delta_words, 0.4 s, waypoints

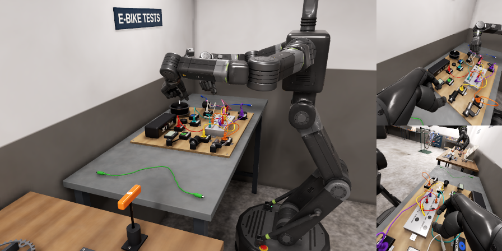R 141 411 1631, 38 91 -16, -37 -1 -93, 10, tips 15 29 124, 15 65 125, 7 44 74, -10 40 66, -22 40 59. L -27 306 1150, 45 82 36, 62 0 -78, 11, tips 15 -29 125, 15 -66 126, 6 -43 74, -10 -40 66, -22 -39 59. Base. Camera 1421, -1 35 94, 100 2 0

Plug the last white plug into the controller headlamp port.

R left 4 down 4 away 8 tipaway 0 close 1t501499501i500500500m500500500r500500499l500500500 L left 5 down 1 away 8 tipaway 0 open 1t500501500i500500500m500500500r500500500l500500500 B498501500
